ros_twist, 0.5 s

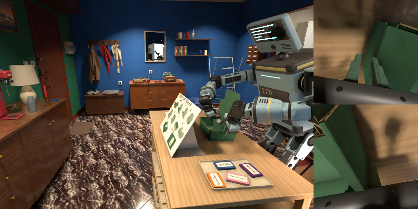R 449 -115 839, -38 4 -92, -9 -100 -1, 10. L 506 173 904, -5 -49 -87, -7 -86 50, 22. Base. Camera 1020 1053 1351, -11 -96 -28, -99 11 -1

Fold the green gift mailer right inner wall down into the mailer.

right_twist: {linear: {x: 0.000, y: 0.000, z: 0.000}, angular: {x: 0.00, y: 0.00, z: 0.00}}
right_gripper: {position: 0.009}
left_twist: {linear: {x: -0.009, y: -0.089, z: -0.004}, angular: {x: 0.05, y: -0.01, z: 0.00}}
left_gripper: {position: 0.056}
cmd_vel: {linear: {x: 0.000, y: 0.000}, angular: {z: 0.000}}
